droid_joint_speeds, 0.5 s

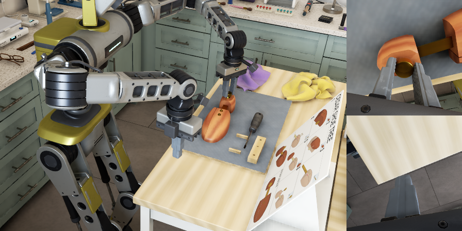R joints 124 48 -124 114 -73 75 -20, 400 -208 160, 0 0 -100, 97 -23 0, 0. L joints 108 61 -120 107 -85 74 11, 420 302 82, 0 0 -100, -53 -85 0, 25. Torso joints 435. Base. Camera 684 -1082 876, -27 79 -55, 94 35 4

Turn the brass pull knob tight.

[0.00, 0.00, 0.00, 0.00, 0.00, 0.00, 0.00, 1.00, -0.05, 0.01, 0.07, 0.00, -0.02, 0.03, -2.12, 0.81, -0.001, 0.000, 0.000, 0.000]
